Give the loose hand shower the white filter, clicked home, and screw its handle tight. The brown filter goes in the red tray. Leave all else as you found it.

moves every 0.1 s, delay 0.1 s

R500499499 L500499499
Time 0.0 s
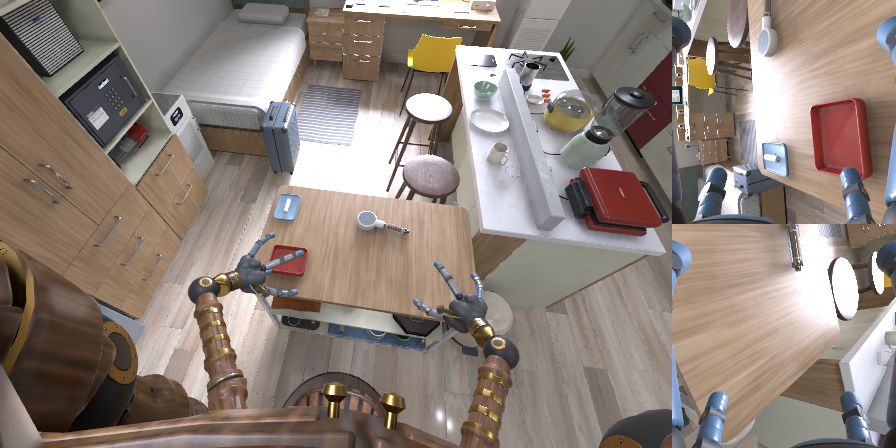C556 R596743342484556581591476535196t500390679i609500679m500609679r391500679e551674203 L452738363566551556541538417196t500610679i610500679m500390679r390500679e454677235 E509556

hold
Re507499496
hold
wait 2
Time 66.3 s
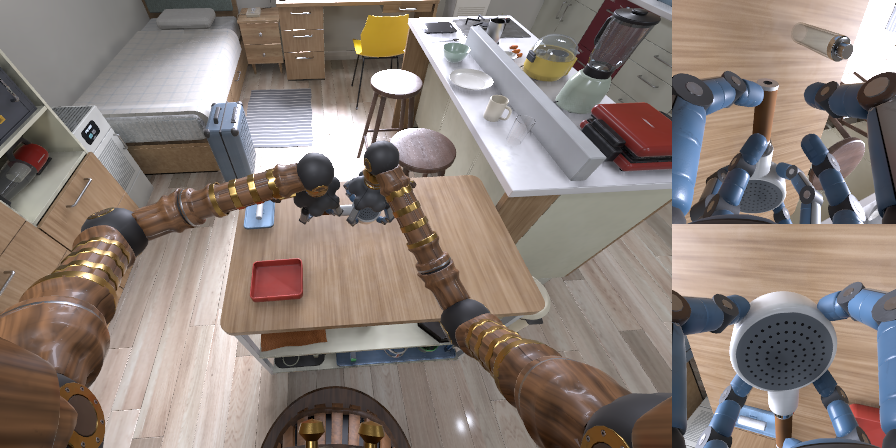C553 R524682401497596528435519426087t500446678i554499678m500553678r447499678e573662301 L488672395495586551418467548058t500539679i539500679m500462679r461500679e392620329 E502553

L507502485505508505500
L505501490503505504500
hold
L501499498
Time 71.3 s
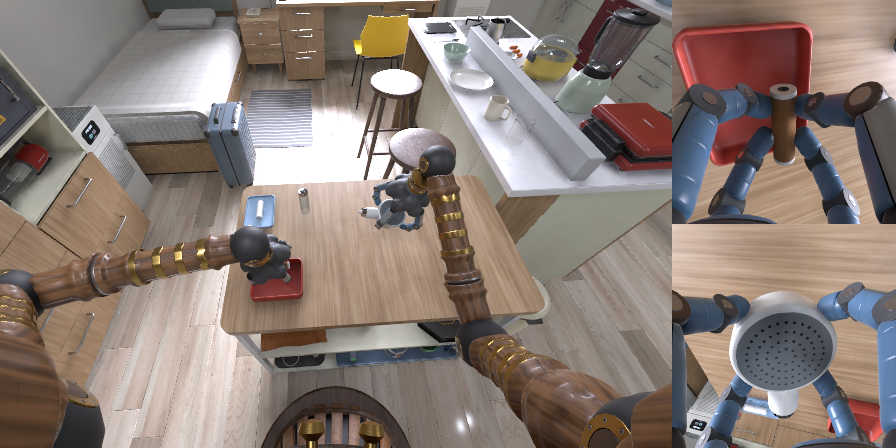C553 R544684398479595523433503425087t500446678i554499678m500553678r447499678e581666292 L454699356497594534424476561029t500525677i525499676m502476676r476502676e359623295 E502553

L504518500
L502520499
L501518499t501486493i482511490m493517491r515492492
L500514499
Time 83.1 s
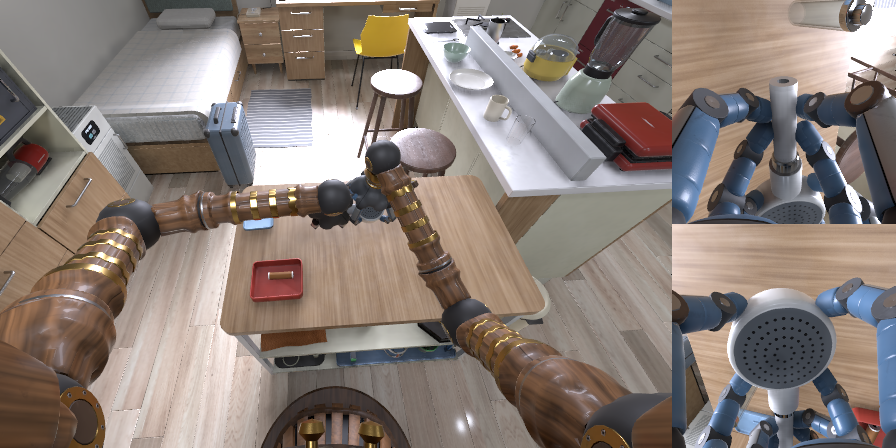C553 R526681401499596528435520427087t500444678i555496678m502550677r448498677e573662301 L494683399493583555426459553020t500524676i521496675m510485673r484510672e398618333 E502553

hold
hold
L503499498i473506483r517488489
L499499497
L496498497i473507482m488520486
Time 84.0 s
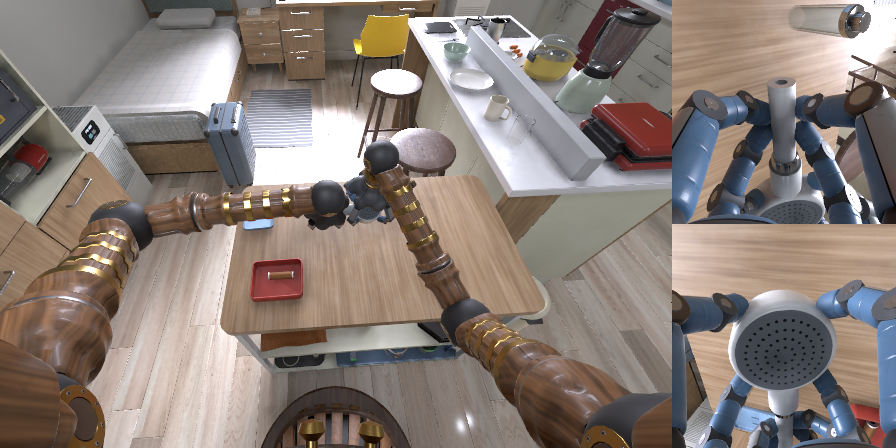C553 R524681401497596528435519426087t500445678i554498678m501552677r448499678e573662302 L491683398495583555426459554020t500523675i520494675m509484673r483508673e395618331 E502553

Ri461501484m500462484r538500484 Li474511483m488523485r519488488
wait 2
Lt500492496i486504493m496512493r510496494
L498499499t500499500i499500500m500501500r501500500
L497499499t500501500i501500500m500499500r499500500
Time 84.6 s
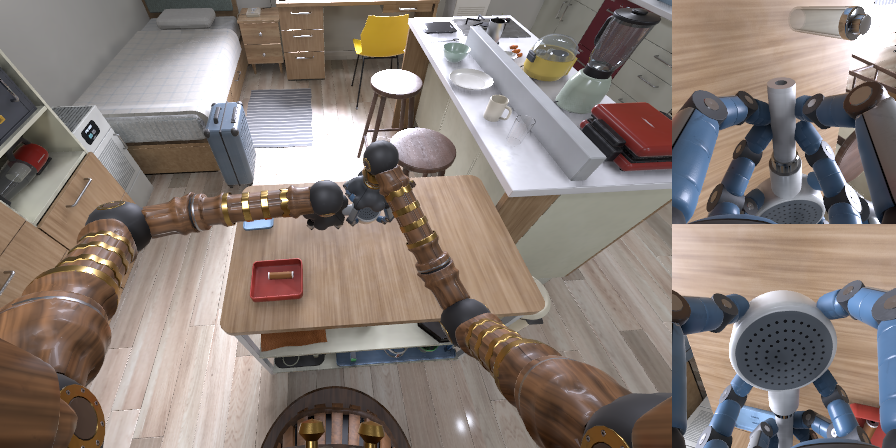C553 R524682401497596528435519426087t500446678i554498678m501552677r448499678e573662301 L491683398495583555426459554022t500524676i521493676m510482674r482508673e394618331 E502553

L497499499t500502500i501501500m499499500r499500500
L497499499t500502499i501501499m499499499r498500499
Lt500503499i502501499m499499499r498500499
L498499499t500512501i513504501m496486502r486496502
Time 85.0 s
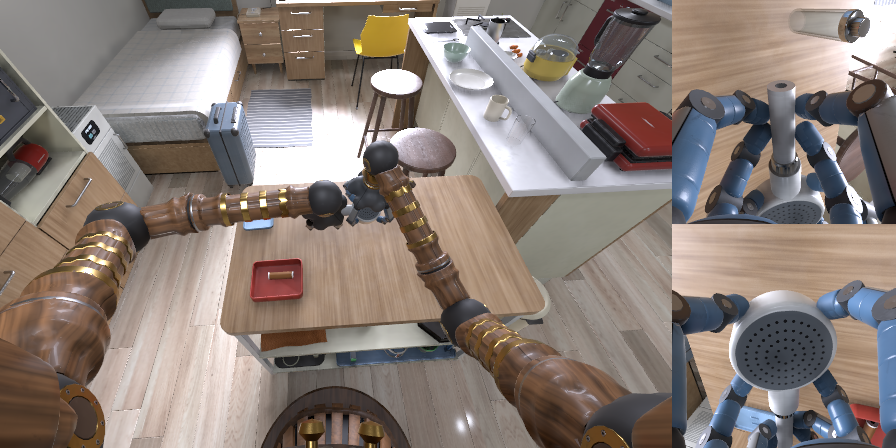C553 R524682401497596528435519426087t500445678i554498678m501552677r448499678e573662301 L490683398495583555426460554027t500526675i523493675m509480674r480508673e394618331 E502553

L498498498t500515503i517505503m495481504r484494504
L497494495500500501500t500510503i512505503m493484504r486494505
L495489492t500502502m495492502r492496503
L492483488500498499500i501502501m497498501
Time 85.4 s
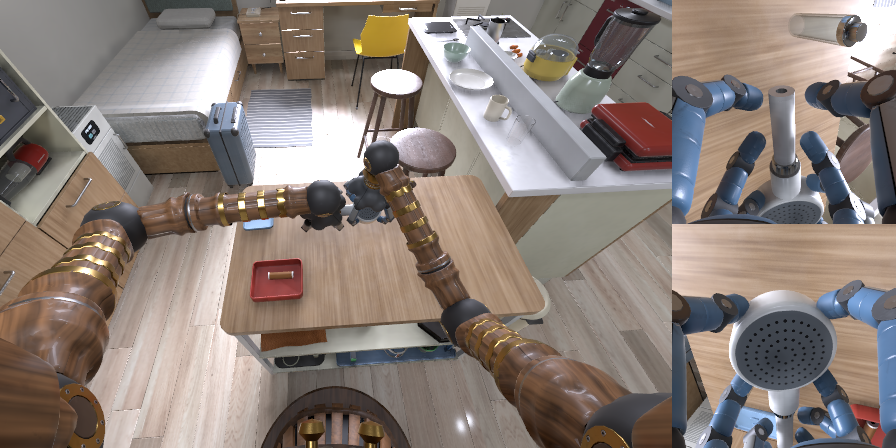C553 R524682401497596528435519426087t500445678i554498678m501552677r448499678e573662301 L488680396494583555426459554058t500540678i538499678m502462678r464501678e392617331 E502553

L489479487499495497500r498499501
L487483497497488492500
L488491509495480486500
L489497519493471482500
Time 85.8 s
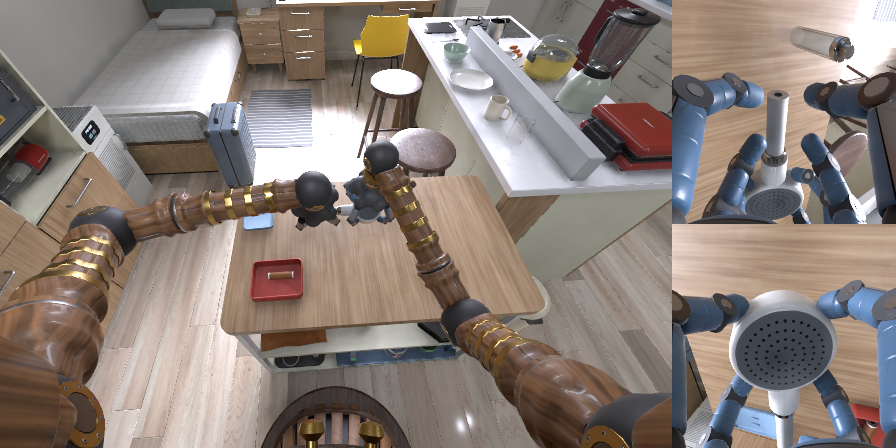C553 R524681401497596528435519426087t500445678i554498678m501552677r448499678e573662302 L483674396496586551414471541057t500538679i538500679m501462678r462500679e388620327 E502553

L488500526492465480500m499500500
L488501529491462480500
L488501529491460480500e520518499
L488501528491459482500e522512503
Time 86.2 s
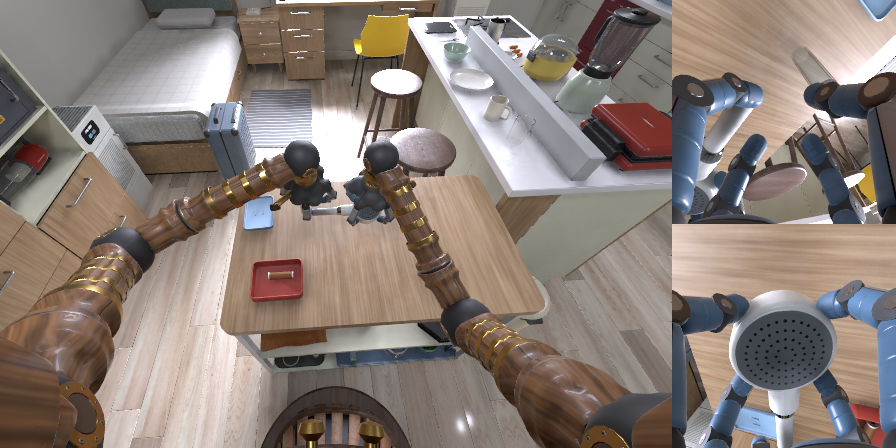C553 R524682401498596528435520426087t500445678i554498678m501552677r448499678e573662302 L478674407498593537401503488057t500538679i538501679m500462678r462500679e395630324 E502553

L488501529491459484500e524507507
L488500528491460487500e525502510
Ri461500485m501462484r538501485 L489500526492462489500e523498512
L490500522493467491500
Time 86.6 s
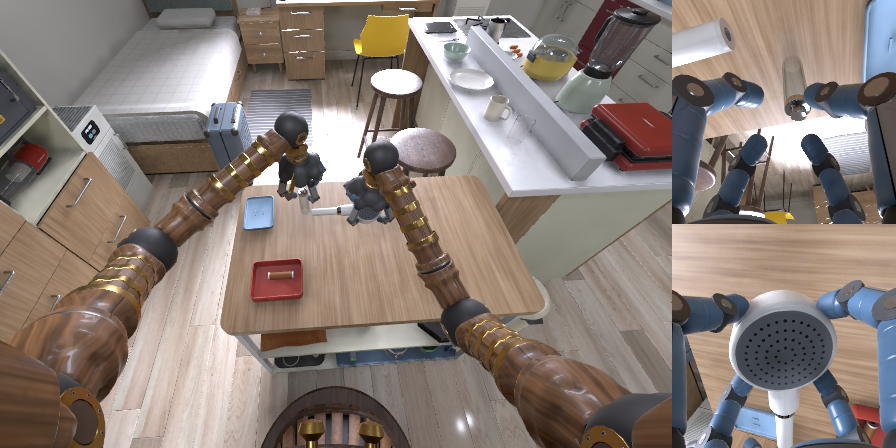C553 R524682401498596528435520426087t500445678i554497678m501552677r448499678e573662301 L472676419501598522428516432057t500538679i538500679m500462678r462500679e405632327 E502553

L492500517494474494500
L495499511496483497500
L498499506499490498500
L499499502500495499500
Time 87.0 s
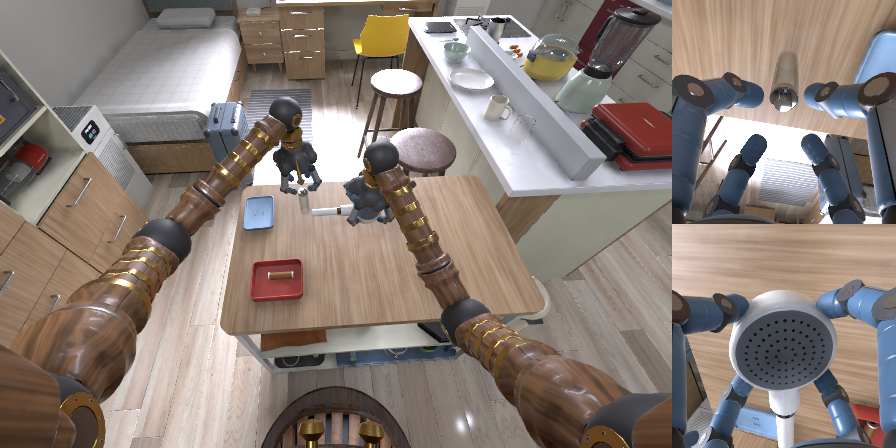C553 R524682401498596528435519426087t500445678i554497678m502552677r448500678e573662301 L470676425503599515452515413057t500538679i538500679m500462678r462500679e410630330 E502553

hold
L500498499
hold
Lt500498500i497500500m500502500r503500500
L500503500498500501500t500498499i496500499m500503499r504500499
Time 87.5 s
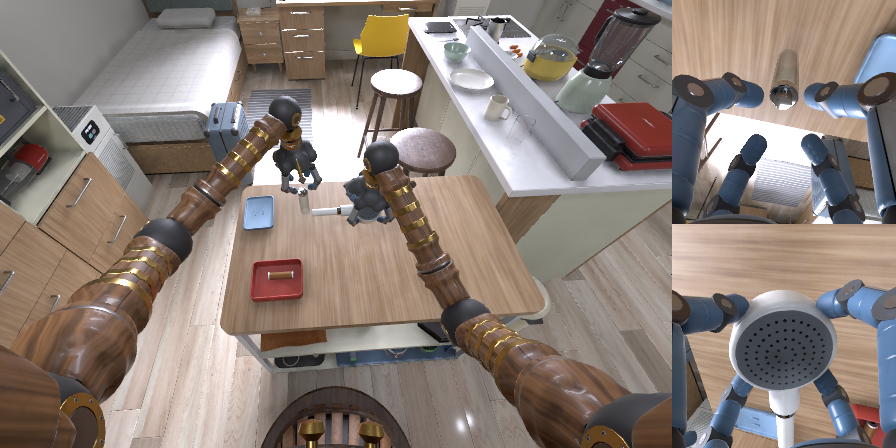C553 R524682401497596528435519426087t500445678i554497678m502552677r448500678e573662301 L470676425503599515453515413056t500538679i538500679m500462678r462500679e410630330 E502553

L501508502496500501500t500489495i484500493m500516494r517500493
L502516504492500501500t500498500i499500500m500502500r501500500
L502524505490500502500t500494498i491500497m500508497r509500497
L501529504493500502500t500504503i506500504m500494504r493500504
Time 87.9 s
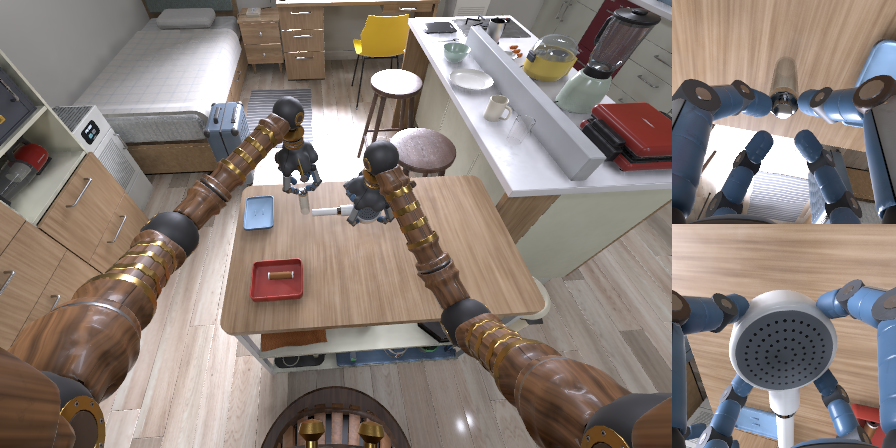C553 R524682401498596528435520426087t500445678i554497678m502552677r448500678e573662301 L470683427501600504453504412043t500532677i530500676m500470676r470500677e416627335 E502553

L501530501496500501500t500498500i496500499m500505499r505500499
L500529499t500504502i506500502m500495502r494500502
L500526499m500496501e506503499
L500519499i505500502
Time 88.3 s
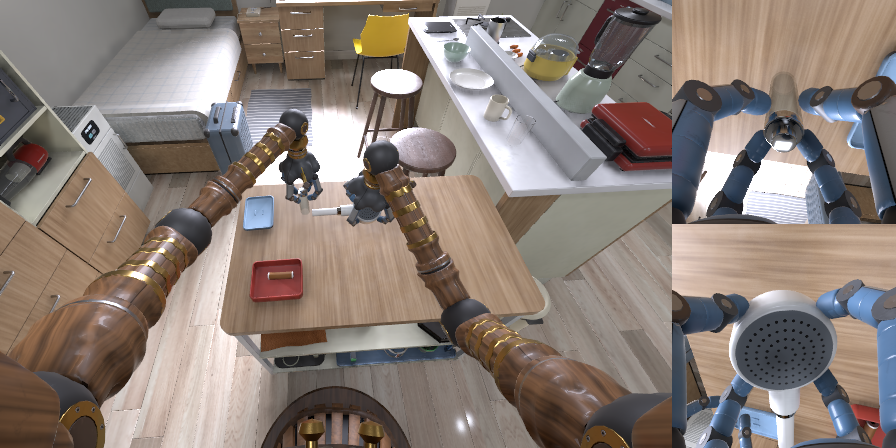C553 R524681401497596528435520426087t500445678i554497678m502552677r448500678e573662301 L470696427500600500453500412047t500534678i532500678m500468678r468500678e420628335 E502553

Ri461502485r538500484 L500511499
Lm500499501
L500501498
hold
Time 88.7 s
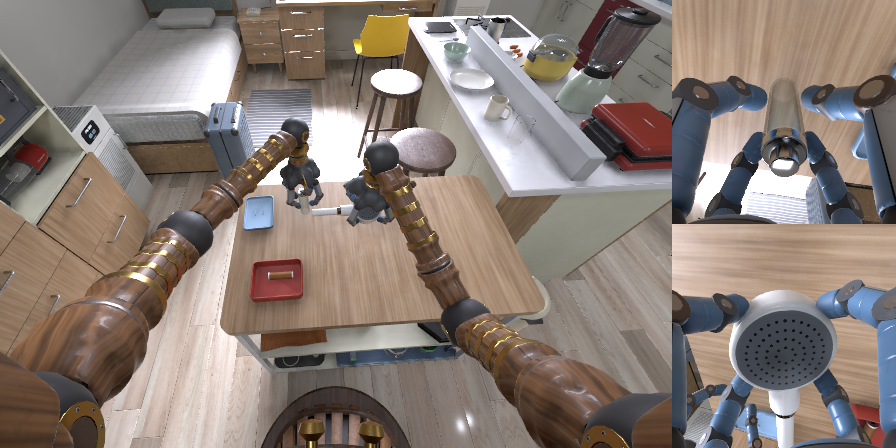C553 R524682401497596528435519426087t500445678i554497678m502552677r448499678e573662301 L470700427500600500453500412050t500535679i534500679m500465679r466500678e420629334 E502553

hold
Lt500498500i497500500m500503500r501500501
Lt500492500i492500500m500509500r507500501
Lt500488500i489500500m500512500r511500500
Lt500494498i490500496m500510496r510500496
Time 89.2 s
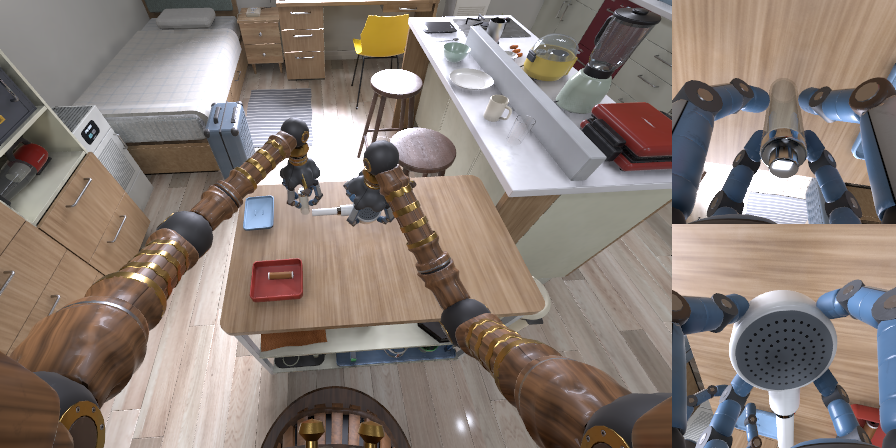C553 R524682401497596528435519426087t500445678i554497678m502552677r448499678e573662301 L470700427500600500453500412036t500527679i528500679m500472679r471500679e420629334 E502553

Lt500499500i498500500m500502500r502500500
Lt500493497i491500496m500510495r509499496
Lt500482492i477500488m500524488r523499488
Lt500474485i464500477m501537476r536499477
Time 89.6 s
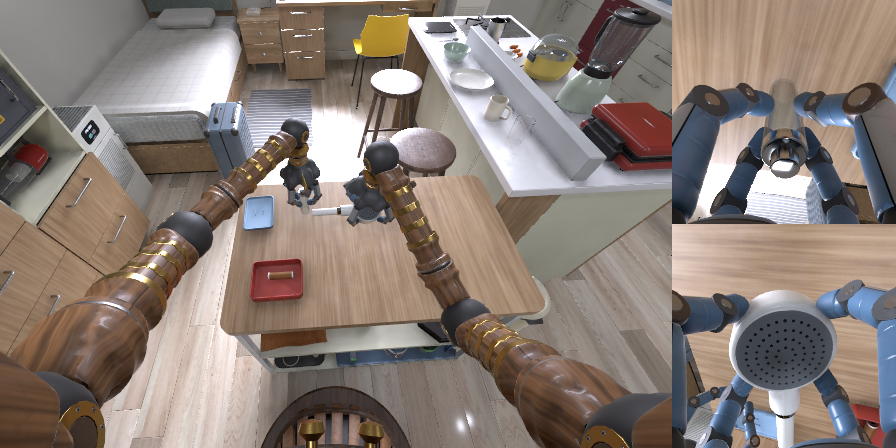C553 R524682401497596528435519426087t500445678i554497678m502552677r448499678e573662301 L470700427500600500453500412030t500525678i525500678m499475679r475500678e420629334 E502553

R501499499500500501500 L500497499t500474484i463500475m501539474r537500475
R502501499500500504500 L500491499i464501476m501537475r536500476
R504502499499500508500 L500483498t500476485i465501477m501536476r535500477
R507505499498500514500 L500468496500497498500m501536477r534499478
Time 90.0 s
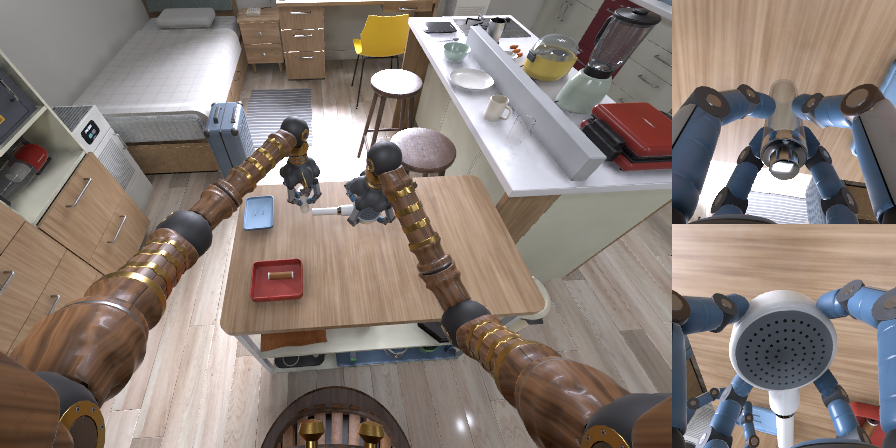C553 R525682401492596527434515426087t500445678i554497678m502552677r448499678e574663300 L470696427500600500453500412029t500524678i524500678m499476678r476501678e420629334 E502553

R510508500497499520500 L500456493500491495500t500476486i466501478m501535477
R512511500497499525500 L497452484499478488500
R513511500496499526500 L495454475497465482500e477520479
R511509500496499523500 L493458470493460478500
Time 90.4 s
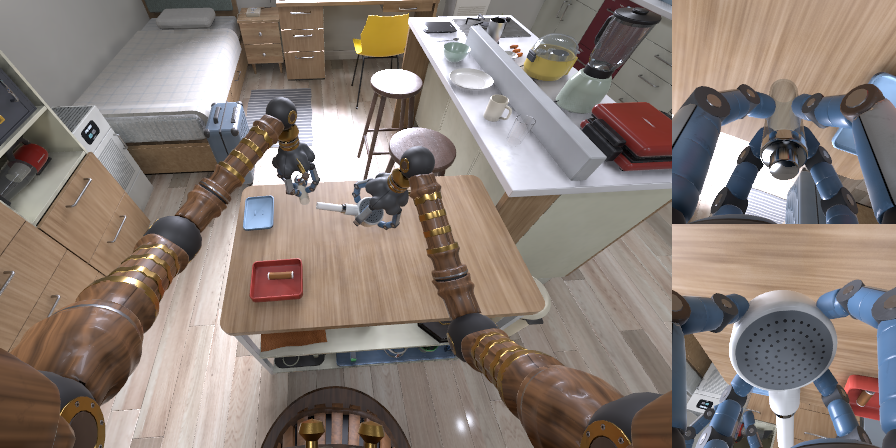C553 R528687401460589521435488425087t500445678i554497678m502552677r448499678e577666293 L469677421516599502484505401029t500524678i524500678m499476678r476500678e411633329 E502553

R508507500496499519500 L493462469490459477500
R506505500497500513500 L493465469486460476500
R504503500499500508500 L493466470482461476500
R502501499 L494466470479463476500e502523476
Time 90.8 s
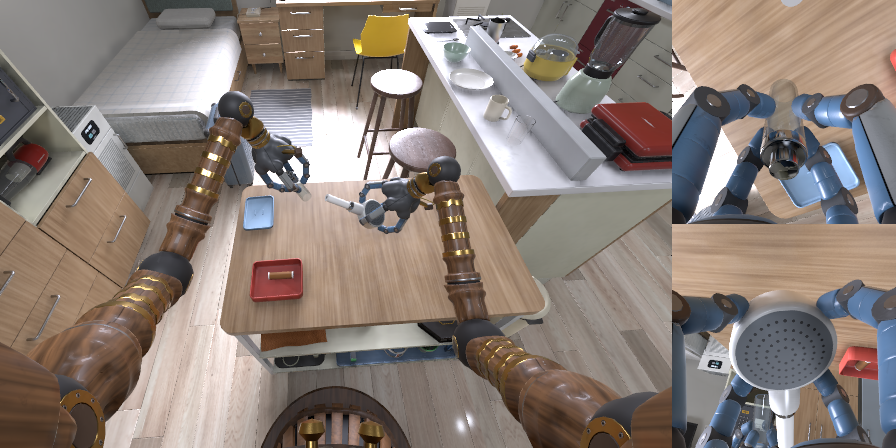C553 R530689402442580516440472425087t500445678i554497678m502552677r448499678e579667291 L468661408547588505541483411029t500524678i524500678m499476678r476500678e409647315 E502553

L496467470477465476500e501520476
L499475474475469477500t500477486i467501479m501535478r533500479e492515478
L505484480475473478500e489512479
L511497489477479481500e499512483
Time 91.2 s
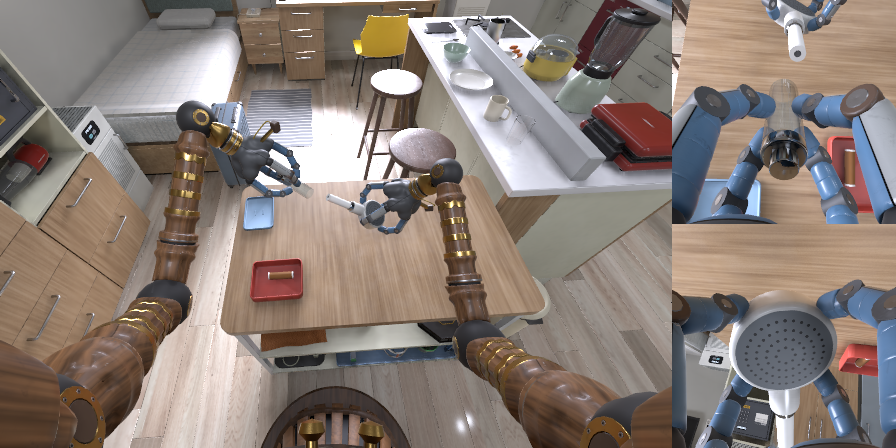C553 R530689402442580517440471425087t500445678i554497678m502552677r448499678e579667291 L468649398572569507563440451029t500524678i524500678m499476678r476501678e407655305 E502553

L515506496481484485500e509511488
L515509499486489490500
L510506499492493494500
L505503499496497497500
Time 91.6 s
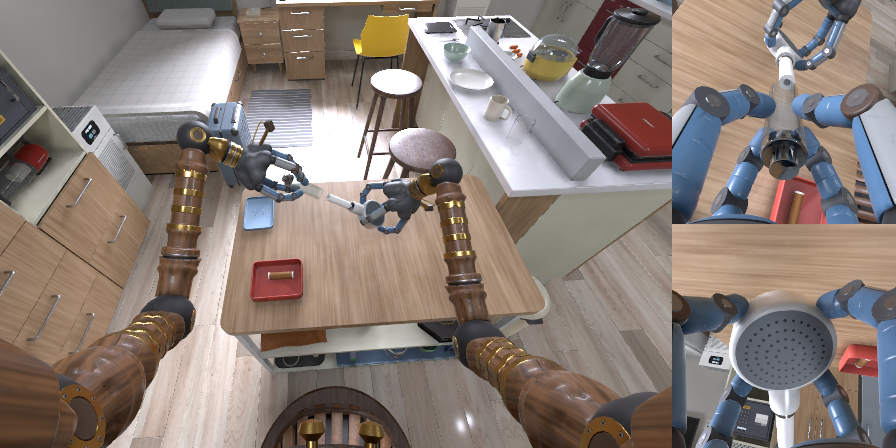C553 R530690402442580517440472425087t500445678i554497678m502552677r448499678e579667291 L474652397581558507558422477029t500524678i524500678m499476678r476501678e410660300 E502553

hold
hold
L505501497501500500500
L511504496502499500500
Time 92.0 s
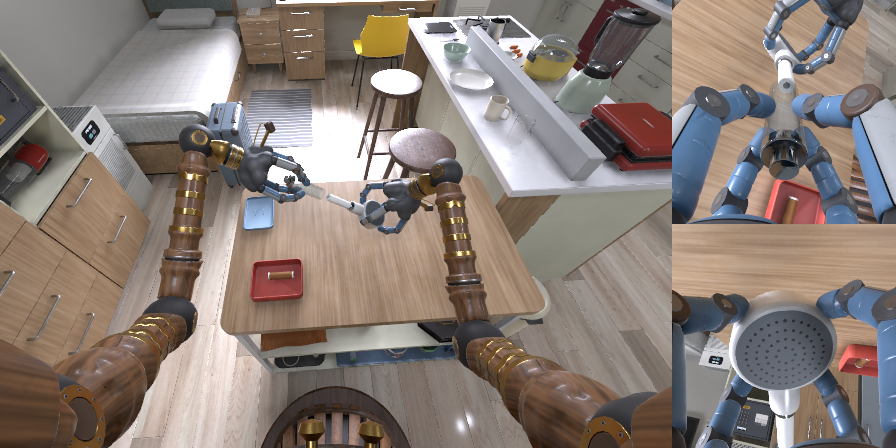C553 R530689402442580517440472425087t500445678i554497678m502552677r448499678e579667291 L475653397581558507558421478029t500524678i524500678m499476678r476501678e411660299 E502553

L518509497
L522513499501499500500
L526516500
L527518501500499500500
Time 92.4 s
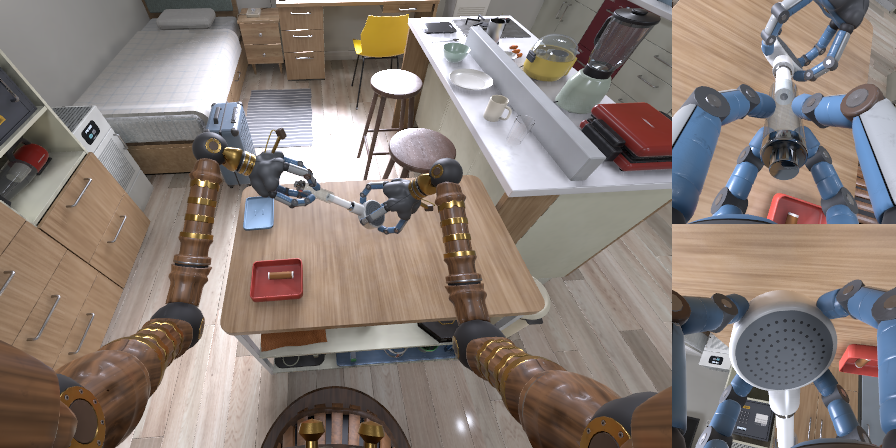C553 R530689402442580517440472425087t500445678i554497678m502552677r448499678e579667291 L484658397581557509558422478029t500524678i524500678m499476678r476501678e416663297 E502553

Rt499526491m501461483 L523515501
L518512500i466502478m502535477r533499478
L513508500
L509505500
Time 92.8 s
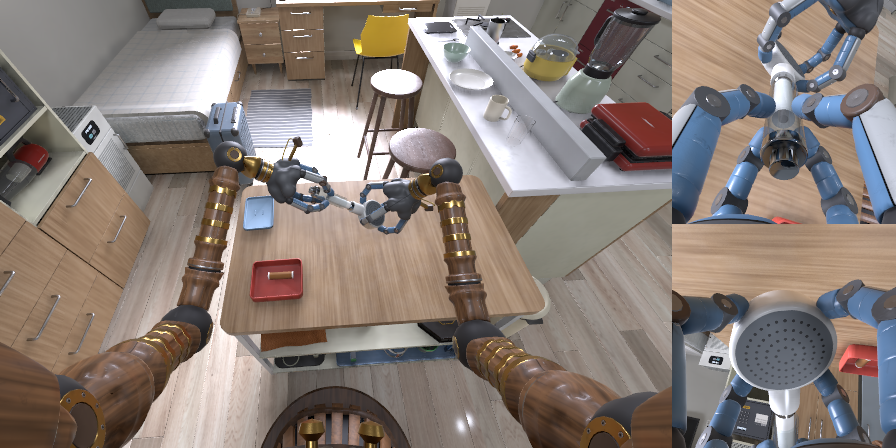C553 R530689402442580517440472425087t500445678i554497678m502552677r448499678e579667291 L493664398581557509558421478029t500524678i524500678m500476678r476500678e419664296 E502553

L508504500
L508505499
L507505499
L506503500
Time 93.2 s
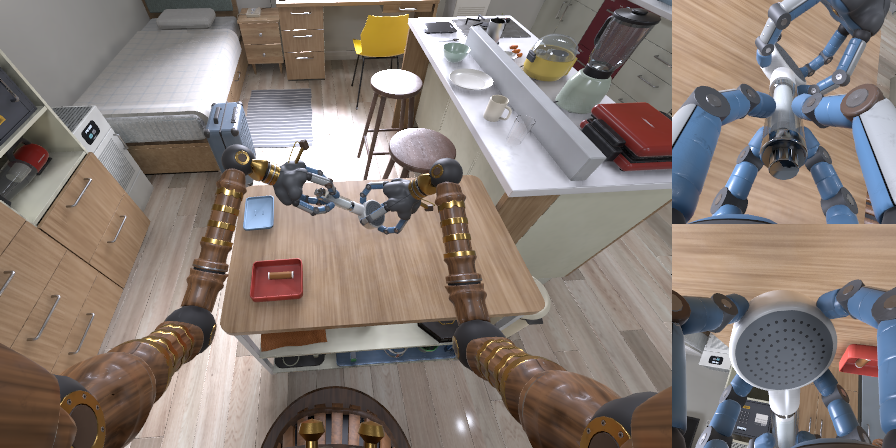C553 R530689402442580517440472425087t500445678i554497678m502552677r448499678e579667291 L496667398581557509558421478029t500524678i524500678m500476678r476500678e421665296 E502553

L503501500
hold
Lt500476485r534500478
hold
L501499498503502500500
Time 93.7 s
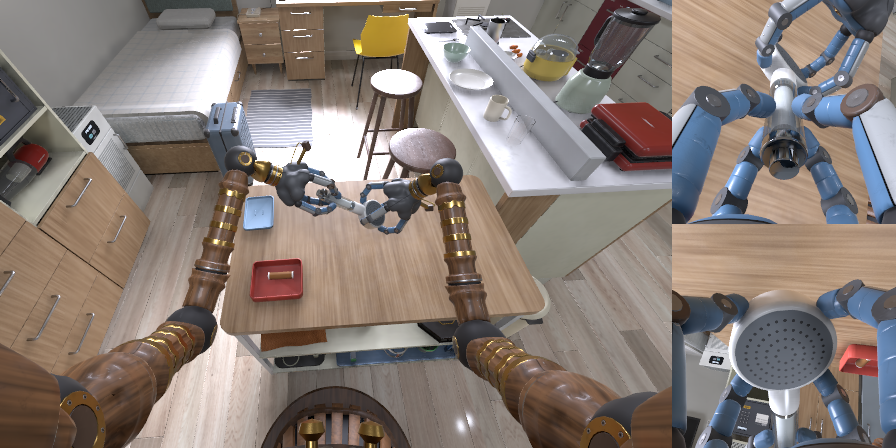C553 R530690402442580517440471426087t500445678i554497678m502552677r448499678e579667291 L497667399581558509558422478029t500524678i524500678m500476678r476500678e421665296 E502553

L501499499515511501500
L501500499529520503500e493497503
L501500499536525504500
R499499499500500500500 L501500499538527504500
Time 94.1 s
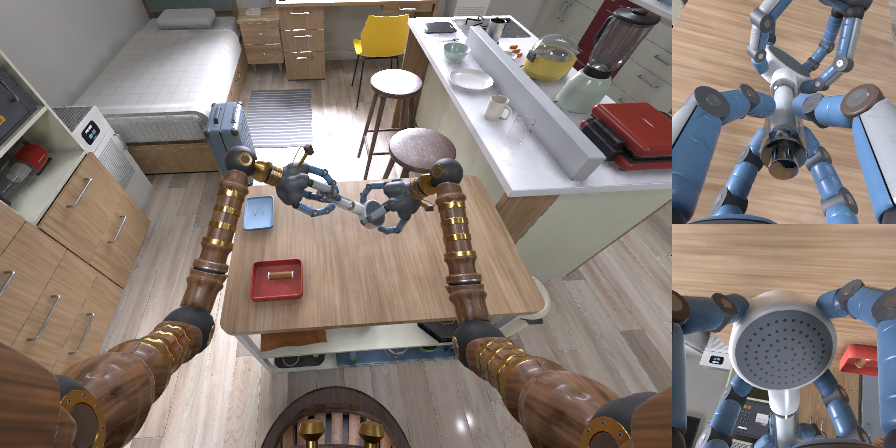C553 R530690402442580517440471426087t500445678i555497678m502552677r448499678e579667291 L497667399581558510550440438029t500524678i524500678m500476678r476500678e419664296 E502553

L501499499539528504500i465501477m502536476
L501499499539528504500
R500498499 L501500498539528503500
L501500498539528503500
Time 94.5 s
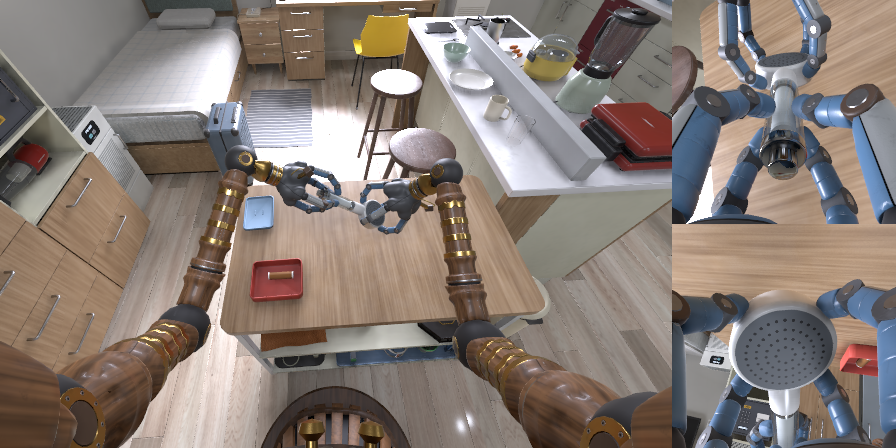C553 R530689402442580517440471426087t500445678i555497678m502552677r448499678e579667291 L497667399581558509518491402029t500524678i524500678m500476678r476500678e417664297 E502553

L501500499539528504500e492496504
L501500499539527504500
L501499499539527504500
L502499499539528504500
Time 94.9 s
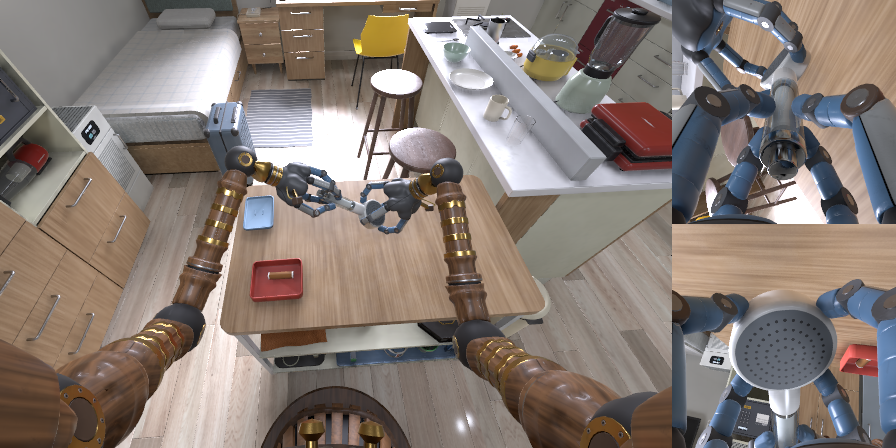C553 R530689402442580517439471426087t500445678i555497678m502552677r448499678e579667291 L497667399581558510476548415029t500524678i524500678m500476678r476500678e415663297 E502553

L502500499539528504500
L501500499539528504500e492495503
L501500499539527504500
L501500499539527503500
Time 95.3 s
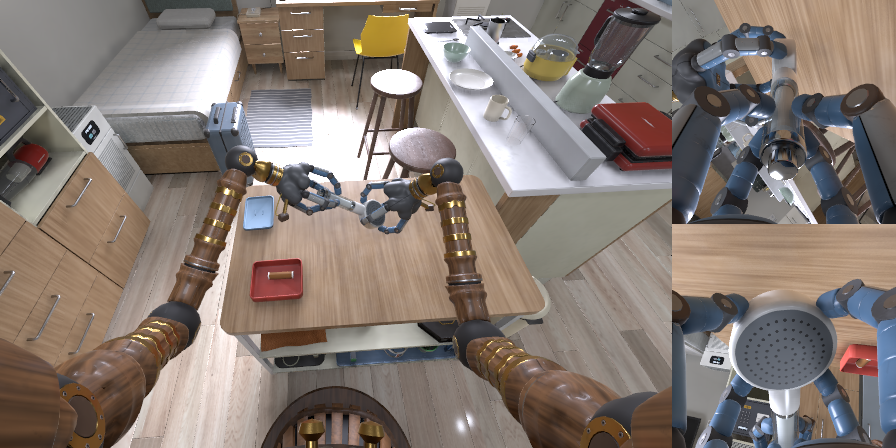C553 R531690402442580517439471426087t500445678i555497678m502551677r448499678e579667291 L497668399581558510447580472029t500524678i524500678m500476678r476500678e412662297 E502553

L501500498539528503500
L502499498539528504500
L502499499539527504500e492495504
L502500499539527504500
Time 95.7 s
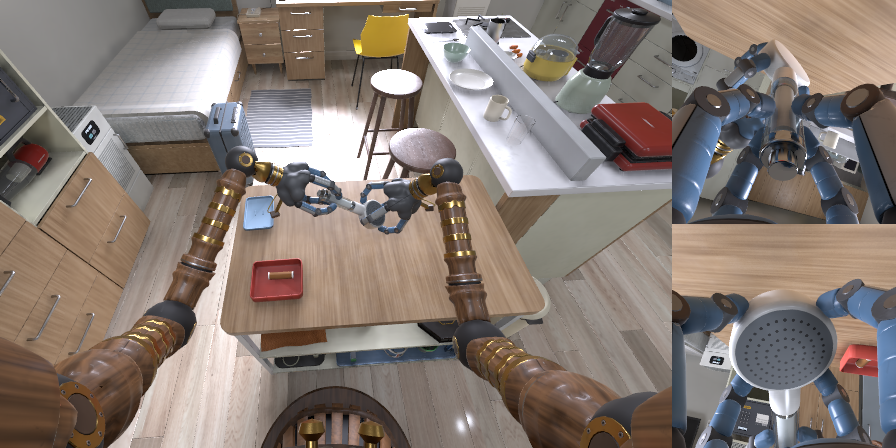C553 R531690402442580517439471426087t500445678i555497678m502551677r448499678e579667291 L497667399581558509444572542029t500524678i524500678m500476678r476500678e409660298 E502553

L501500499540528504500
L502500498540528504500
L502500498539527503500
Rt499526491i461504485m499462483r537500484 L502500499539527503500
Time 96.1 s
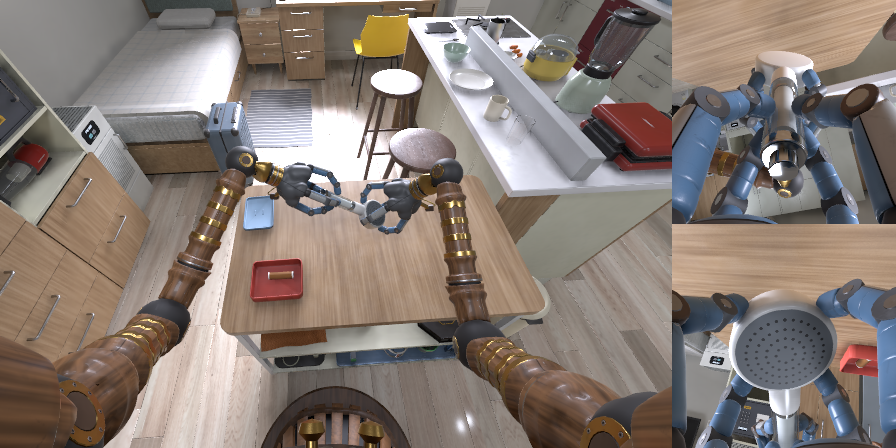C553 R531690402442580517439471426087t500445678i555497678m502551677r448499678e579667291 L497668399581558510470527592029t500524678i524500678m500476678r476500678e407660298 E502553

L502500499537526504500e493494505
L501500499524517503500
L501500498509507501500
hold
